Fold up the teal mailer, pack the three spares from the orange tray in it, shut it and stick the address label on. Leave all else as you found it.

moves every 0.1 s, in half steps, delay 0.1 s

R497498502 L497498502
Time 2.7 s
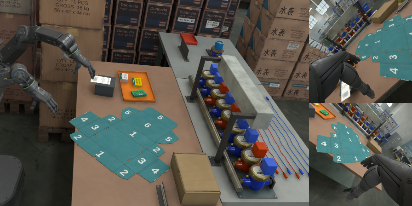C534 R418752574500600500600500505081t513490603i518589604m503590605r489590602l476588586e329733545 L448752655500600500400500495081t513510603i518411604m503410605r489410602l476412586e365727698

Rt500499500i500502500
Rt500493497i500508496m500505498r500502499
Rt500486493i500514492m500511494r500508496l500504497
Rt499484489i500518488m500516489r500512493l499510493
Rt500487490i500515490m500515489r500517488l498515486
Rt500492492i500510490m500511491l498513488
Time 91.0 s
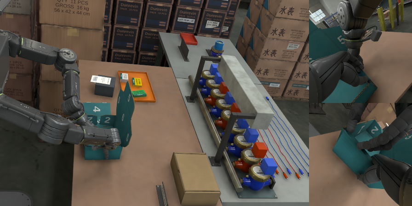C534 R493803565513599491475512596006t512540602i517559605m503559604r489558603l476575592e443724509 L474785563506597478400508506021t513478604i517444606m503444604r489444602l477442592e427727645

hold
L498538497t499498501m499500503
hold
L499538498
Lt499498500
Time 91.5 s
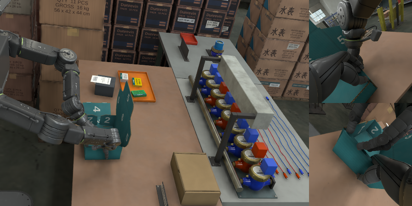C534 R493803565513599491475512596006t512540602i517559605m503559604r489558603l476575592e443724509 L474785563506597478400508506021t513478605i517444606m503445605r489444602l477442592e427727645

hold
Lm500499503
Lt499497499
hold
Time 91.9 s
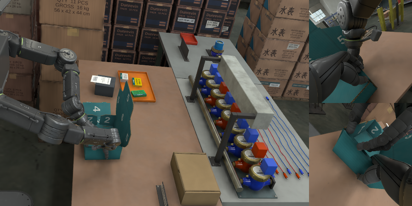C534 R493803565513599491475512596006t512540602i518559605m503559604r489558603l476575592e443724509 L474785563506597478400508506021t513478605i517444606m504445605r489444602l477442592e427727645

hold
L496536498m499498504
Lt498496500
Lt498495500m499497504
hold
Rt503508497m500499500 Lt498495499m499497504
L497530502t498498499i500498500m499494504r500497500l500497500
L494502513t498504500i500492500m499487504r500492500l500492500e498492515
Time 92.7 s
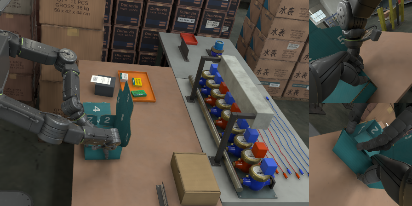C534 R493803565513599491475512596006t513541602i518559605m503560604r489558603l476575592e443724509 L474785563507597478401508506021t513478605i517444606m503445605r489444602l477442592e427727644

Rr500497499 L489470532501502502500t498512500i500487500m499481504r500490500l501489500e497472537
Ri500493498 L483452560503510501500t498521500i500484500m499473503r500488501l500484499e488458568
L474442587504522500500t500522499i500483499m500469498r500485501l500484497e477444596
L467454610509536499500t502519499i500483499m501483496r500481500l500485495e460444618
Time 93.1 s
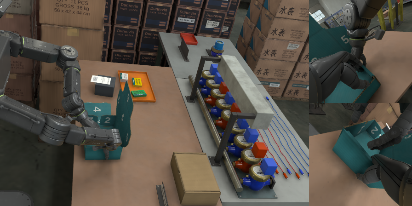C534 R494803565513599492475511596006t513541602i518559605m503560604r489558602l476575592e443724508 L473782568506598479401508508055t511492605i517428606m502422608r489431603l477426592e426725649

L462472625511548498500t502517498i500483498m501489497r500480498l500488494e447440624
L463486634513556499500t501516495i500483494m500491495r500483496l500489494
L462494636513560499500t502516492i500485492m500490493r500483492l500488492
L463498638515562498500t499515490i500483488m500485488r500481488l498484486
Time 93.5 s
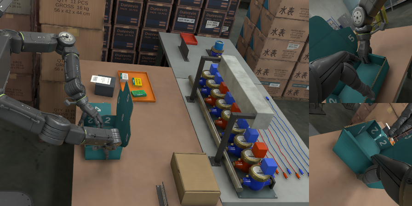C534 R494803565513599492475511596006t513541602i518559605m503559604r489558602l476575592e443723508 L468777587502599484406507533081t513515601i517407602m503405603r489408600l477410584e419716667

Rt502508496 L463498638515564498500t499513489i500486490m500489492r501487491
L463498638515564498500t499509492i500491493m500490493r500492494
L464496640514564496500r500496496l499496495e425436565
L466496639514562496500l499498497e418476565
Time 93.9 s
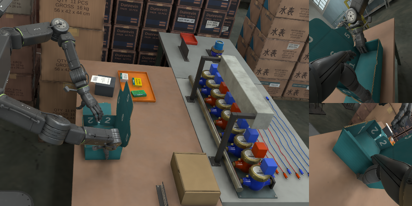C534 R494803565513599492475511596006t513541602i518559605m503559604r489558602l476575592e443723508 L462778609499600493423504563081t512530590i518391590m503391592r490391590l475396572e408706683

L468496630511558495500
L474496596508544498500
Lr500499500
L492498521
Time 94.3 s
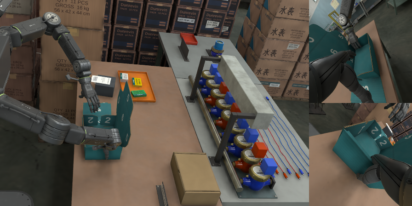C534 R494803565513599492475511596006t513541602i518559605m503559604r489558602l476575592e443723508 L458777628500600499444501583081t512531589i518390590m503389591r489389588l474395569e395703692

Rt502509496 Ll500500501
hold
hold
hold
hold
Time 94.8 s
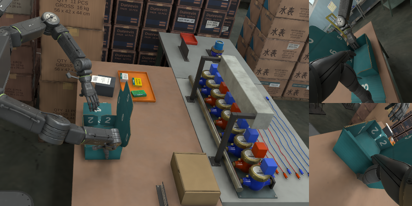C534 R494803565513599492475511596006t513541602i518559605m503559604r489558602l476575592e443723508 L457777629500600499446501584081t512531589i518390590m503389591r489389588l474395570e393704693

Ll500500499
L498498497
hold
Ll501500501
hold
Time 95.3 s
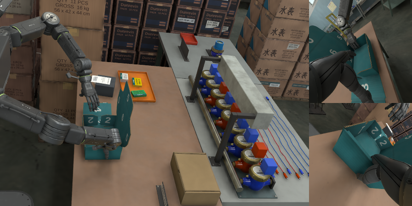C534 R494803565513599492475511596006t513541602i518559605m503559604r489558602l476575592e443723508 L457777629500600499446501584081t512531589i518390590m503389591r489389588l474395569e393704693

Ll500500501
hold
Ll500499499
hold
Rt501504498i500497499r500499500 L484504517503504501500
Rt500499500i500499500m500499500r500499500 L464510553507512503500
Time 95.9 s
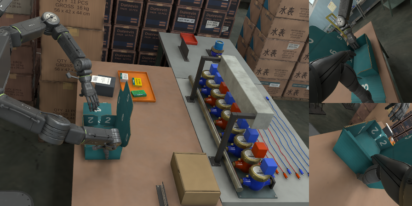C534 R494803565513599492475511596006t513541602i518559605m503559604r489558602l476575592e443723508 L457777629500600499446501584081t512531589i518390590m503389591r489389588l474394569e394704693

R497498502i500501500m500501500r500501500l500501500 L441516588509518504500
R495494510t500499500i500502500m500502500r500502500l500502499 L429520610512522504500
R495470515501504502500t500498500i500502500m500503500r500503500l500503499 L423522618513522506500
R497428514504510510500t500498500i500503500m500504500r500503500l500504499 L422524621514524508500e417510530
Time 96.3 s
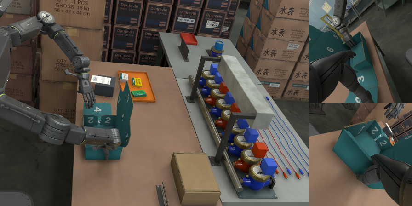C534 R494803565513599492475511596010t513539602i518561605m503560604r489559603l476575592e443723508 L451779640499600503453496588081t512531589i518390590m503389591r489389588l474394569e385706698

R497394514507518515500t500487501i500504500m500504500r500503500l500505498 L422526621514524508500e423506524
R495380519508526516500t500480502i500502501m500502501r500501500l500502499 L424528617514524508500e429506518
R489394535509534515500t500484502i500500501m500499501l500501500 L430536607513520506500e442508512
R481422561512544512500i500497500m500497500r501499500l500499500 L439548592513516506500
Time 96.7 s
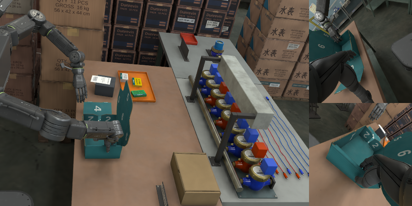C534 R493791568507600493482508598025t513527603i518565605m503565605r489562603l477577591e444716506 L439783659496599511464489593081t512531589i518390590m503389591r489389588l474394569e372708702

R476466579511546507500i500496500m500496500l500499500 L459562570512512504500
R472510588509544504500l500497501e507484534 L484572550511506503500
R472552581508534502500l500497501e510510550 L514570534508502502500
R477586566506522501500l500498500 L544562525
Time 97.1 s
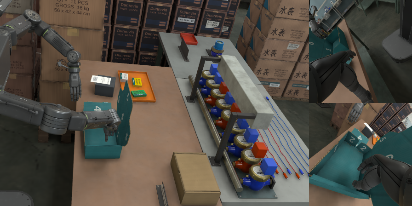C534 R490783579501600497505503600030t513519604i518561606m503561605r490561603l477576591e444710506 L432792672495598517471482594081t512531589i518390590m503389591r489389588l474394569e367709703

R483604545l500496500 L568548519
R488602531l500498500 L588534516
R492592517l500495500 L596524511499500498500e597522463
R494576509l500495500 L597520506
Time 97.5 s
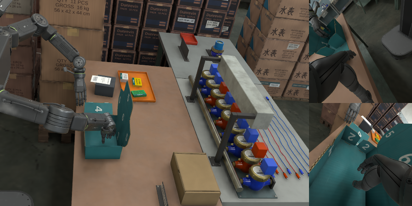C534 R488797588500600499515501599030t513518604i518561606m503560605r490561603l477571592e445717514 L440801676494598519472480594081t512531589i518390590m503389591r489389588l474394569e378713700

R494556501l500494500 L593518494496500498500
Rl500495500 L585518478493500497500
R493522497 L568518465493500497500
L548516456
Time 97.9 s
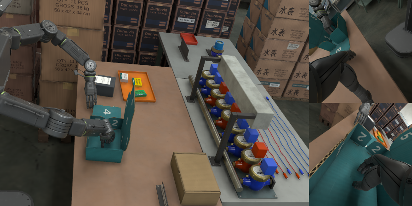C534 R487805590500600500515500599030t511517604i517558605m503560605r490561603l477564592e444724518 L455804677495599516471483594081t512531589i518390590m503389591r491390589l474395570e391717694

Ri500505500m501501500 L532512450r497498498
Rt504505500i500505501 L522508444r497497497
Rt504510499i500502500m500500501 L514500447501504502500r497497497l502496495
Rt504518498i500499500m500499500 L508490455r497496497
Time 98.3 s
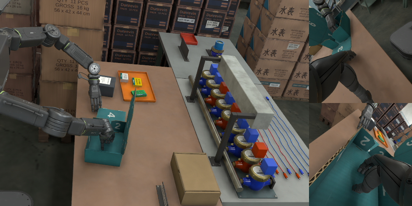C534 R487805590500600499515501599036t509509604i517556604m504559604r490561603l477563592e444724518 L461806672496599513469486594081t512531589i518390590m503389591r491391589l472400575e396720690

Rt504524496i500495500m500497500 L508472471497504499500r496496498l501497496
Rt503524495i500494499m500496499 L506456480492502498500l500499499e495478508
Rt503519496i500494499 L508440474486500497500e488472512
Rt500490503i501507502m500505502 L509428461483500496500r495497498
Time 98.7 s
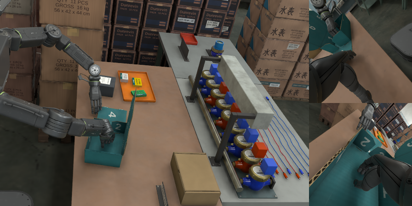C534 R487805590500600500515500599015t513528602i517554604m504556604r490561603l477563592e444725518 L462803666497599512472488595081t512531589i518390590m503389591r491390588l474394568e397719690

Rt499485504i501511503m500508503 L507432458483498496500r495496497l500501501
Rt499486503i501513503m499509503 L505450466r495493495l500501502
Rt499485503i501513503m499509503 Lr496490493
Rt499485503i501513503m500508503
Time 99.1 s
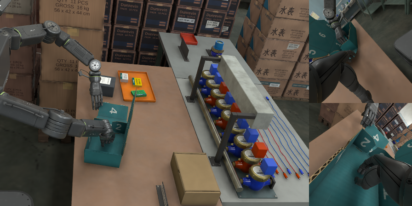C534 R487805590500600501515499599017t513527602i517555604m503557604r490561603l477563592e444725518 L463794661499600505472495596081t512531589i518390590m503389591r489396593l474393568e395715692

Rt499486503i502512503m500508503 Lr496487491l501502503
Rt499486502i502512502m500507502 Lr496486490l501503504
Lr496485489
Rt499489501 Lr497484487l501503504
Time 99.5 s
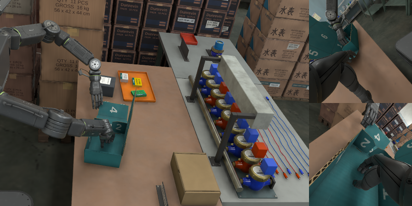C534 R487805590500600501515499599029t513519605i518560606m503562606r490561603l477563592e444725518 L463793660499600503472497596081t512531589i518390590m503389591r489396593l474393568e395715692

Lr497483486
Ri500506500m500503501 Lr496482485
Rt498494500m500502501 Lr496481484l501503504
Rt499496500i500503500m500501501 L503498493500500500500r496481483
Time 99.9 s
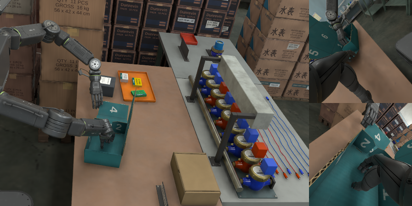C534 R487805590500600500515500599038t513514605i518565606m503564606r490561603l477563592e444725518 L463793660499600503471497596081t512531589i518390590m503389591r490395591l474394568e395715692

Rt499498500i500501500m500501501 L503498493r496482483
Rt499501500i500499500m500501501 Lr497483483l501504505
Rt499502500i500498500
Rt499504500i500496500 Ll502505506
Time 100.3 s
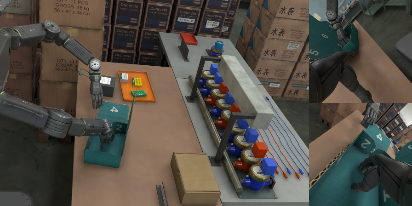C534 R487805590500600500515500599041t512511605i518567606m503562605r490561603l477563592e444725518 L463793660499600503471497596081t512531589i518390590m503389591r489388586l473393568e395715692

Rt499505500i500495500m500501501 Lr496488487
Rt499507500i500494500m500500501 Lr496488488
Rt500508500i500493500 Lr496489488
Rt500509500i499492500 Lr496489489l501505507
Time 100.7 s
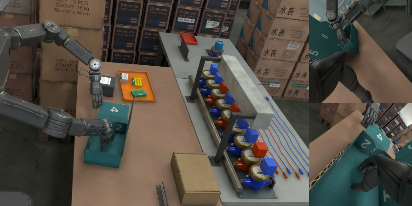C534 R487805590500600500515500599041t512511605i518566606m503562606r490561603l477563592e444725518 L463793660500600503472497596081t512531589i518390590m503389591r490387586l474393568e395715692

Rt500511499i499491499 L490500499
Rt500512498i499490499m500499500 L472502508r496490490l502506508
Rt500513498i500489499 L460508520501502502500
Rt500514498i500491499 L458518535506508501500r499493493l502504505
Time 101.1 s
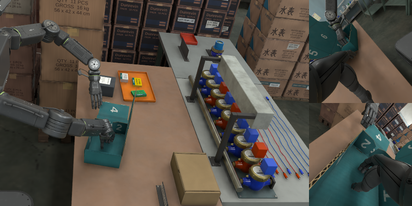C534 R487805590500600500515500599037t512513605i517563606m503563605r490561603l477563592e444725518 L461793660499600504471496596081t512531589i518390590m503389591r486380580l474397573e394715692

Rt500511499i500491499 L471532548514516503500r503506506l499497497
Ri500491499m500499500 L488546557520524506500r504511511
Rt501503500 L500542549520522506500r503509509l499497496e531510481
Rt501501500i500491499 L506528532r501505505l499498497
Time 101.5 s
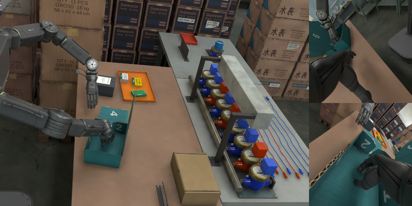C534 R487805590500600501515499599026t512523604i517562605m503561605r490561603l477563592e444725518 L457798668498599510480490597081t512531589i518390590m503389591r489385585l475397572e391716694

Rt501500500 Lr500502502
Rt501499501
Rt501498501 Lr500501500
Rt501497501i500491499m501499501
Rm500499500
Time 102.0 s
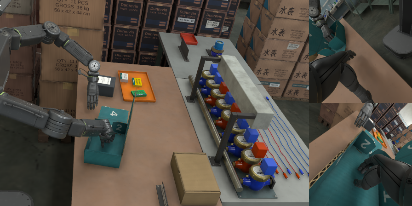C534 R487805590500600501515499599025t512523604i517561606m503561605r490561603l477563592e444725518 L457800672498599515484485598081t512531589i518390590m503389591r489389588l474397572e394716692

Rt501495500i500490498 L501500497
Rt501495501
Rt501494501m500501500 L502500496
Rt501494501 L502500496
Rt502492501i500501500
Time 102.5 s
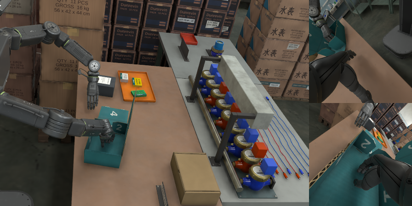C534 R487805590500600501515499599021t512523603i517553604m503561605r490561603l477563592e444725518 L457801672498599515484485598081t512531589i518390590m503389591r489389588l474397572e394716692

Rt502490502i500507501
Rt502489502i500508501m500499501
Rt502488502i500508501
Rt502487503i500507502
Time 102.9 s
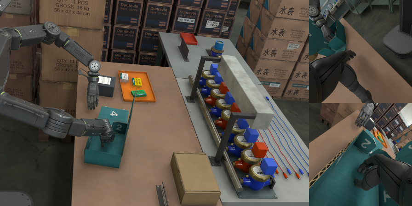C534 R487805590500600500515500599023t512523603i517556604m504561604r490561603l477563592e444725518 L457801671498599515484485598081t512531589i518390590m503389591r489389588l474396572e395716692

Rt502486503i500507502m500499502
Rt502485503i500507502 L496500498 B501501498
R493520493500498500500t502484502i500508501 L493500497 B501503496
R491522494t502483501 L489500497500498500500 B502505494
R488522496498496501500m500498500 L483500499500496500500 B503507492
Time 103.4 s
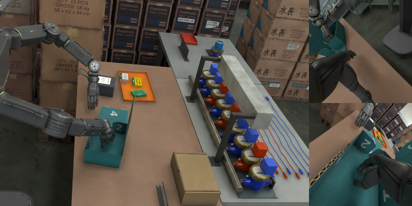C534 R487805590501600501515499599028t513521605i517561606m504561606r490561603l477563592e444725518 L458801671498599515485485598081t512531589i518390590m503389591r489389588l474396571e395716692

R486522497498494501500t502486500i501502500 L477500498500494500500 B504509489
R485522498498492501500m499499500 L472500496500494500500 B505511487
R482522497500492500500i501501500 L466500495500492500500 B506512486
R482522497500490500500t500494501 L462500495500492500500 B506513484
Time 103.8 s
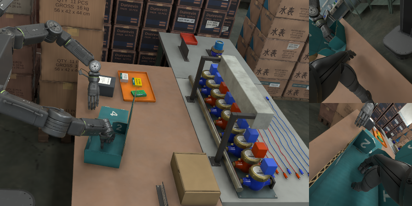C534 R488805590501600500516500599037t514512605i518563605m504560605r490561603l477563592e443725519 L458801672498599515485485598081t512531589i518390590m503389591r489389588l474396571e397716696

R480522498500490500500t500497501i500500501 L459500495500490500500 B506513483
R478522499500490500500t499499501 L456500494500490500500 B507514482
R478522499500490500500t498499501i499499501e498510501 L455500495500490500500 B507515482
R478522499500490500500t498501500i499498500e499508503 L455500495501490502500 B507515482
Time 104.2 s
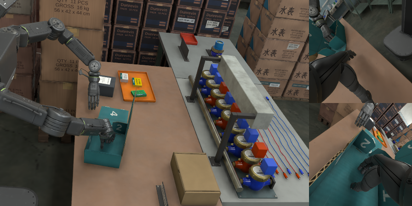C534 R488805590501600500516500599038t514511605i518563606m503560605r490561603l477563592e442725520 L459801672498599515485485598081t512531589i518390590m503389591r489389588l474396571e399714703

R479522501500490500500t498502500 L456500497501490502500 B507514482
R479522501500490500500t498503500i499497500m501501500 L456500494500490500500 B507514482
R481522500500490500500t498505500 L461500494500492500500 B506514483
R483522499500490500500t498506500i499496500 L461500494498492501500 B505513485
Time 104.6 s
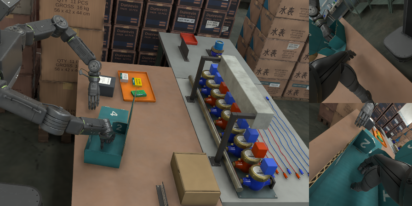C534 R488805590500600500516500599038t514511605i518563606m503560606r490561603l477563592e442724521 L459801672498599515485485598081t512531589i518390590m503389591r489389588l474395571e402713710

R483522499500490500500t497507499 L465500496498492501500 B505511487
R485522498500492500500t497509499i500496499 L467500497 B505509488
R487522498500494500500t497510499i500495499 L474500495501494502500 B504508490
R489522497500494500500t497511498 L479500496 B503507492
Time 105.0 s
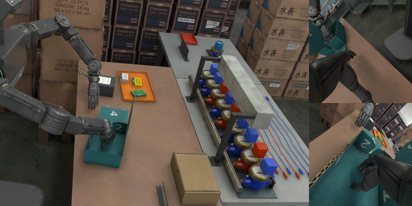C534 R487805590500600500516500599038t513511605i517563606m504561606r490561603l477563592e441724522 L458801672498599515485485598081t512531589i518390590m503389591r489389588l474395571e404713715

Rt497512499m499499500 L485500498500496500500 B502505495
Rt497513498i500497500 L490500499 B501502497
Rt497514498
Rt497516498
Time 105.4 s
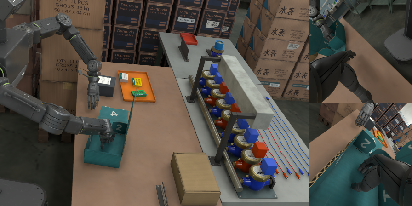C534 R487805590500600500516500599036t513512605i517560605m503561605r490561603l477563592e441724522 L458801672498599515485485598081t512531589i518390590m503389591r489389588l474395571e405712718

Rt498514498
hold
Ri501498500
Rt500506499
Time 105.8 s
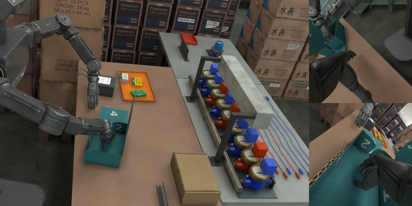C534 R487805590500600501515499599026t511522604i517560605m503560605r490561603l477563592e441724522 L458801672498599515485485598081t512531589i518390590m503389591r489389588l474395571e405712718

R494520494t501504499
Rt501501500
Rt502499501i501500501m500501501
Rt502497501m500502501
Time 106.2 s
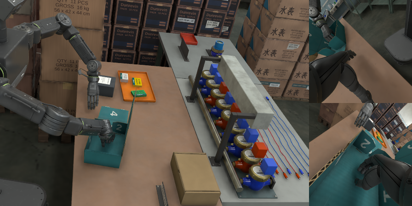C534 R487805590501600502515498599021t510525603i517559605m503560605r490561603l477563592e440725522 L458801672498599515485485598081t512531589i518390590m503389591r489389588l474395571e404712718

Rt503496502
R494520494t503494502
Rt503493502i501501501
Rt504491502m500502501
R499500498500500500500t504490502i500502501m500503501 L504502507506490501500
Rt504489502 L514504522512474504500
Rt504488502i500503501 L532508529515464505500
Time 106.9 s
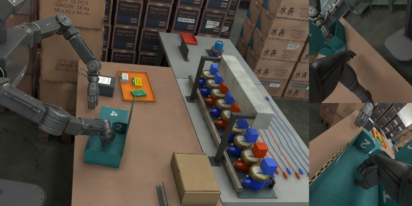C534 R488805591501600501515499599022t511524604i518558605m503560605r490561603l477563592e440724522 L458801672498599515484485598081t512531589i518390590m503389591r489389588l474395571e404712718

Rt503489501 L553508528515466505500
Rt502490501i500502500m500499500 L573508519511476503500
Rt501491500 L587508507
Ri500501499 L592508497501500497500
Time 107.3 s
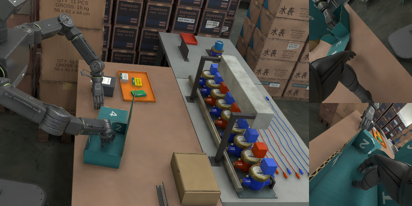C534 R488805591501600501516499599032t515517605i518561606m503562606r490561603l477563592e440724522 L464802677492597521468477592081t512531589i518390590m503389591r489389588l474395571e408712716

Rt500495500i500500499m500499499 L588508490495510496500
Rt499497500i500499499 L575506484492520495500e560522456
Rt498498500i500499500 L553502479490528495500
Rt498500500 L539492471488534496500
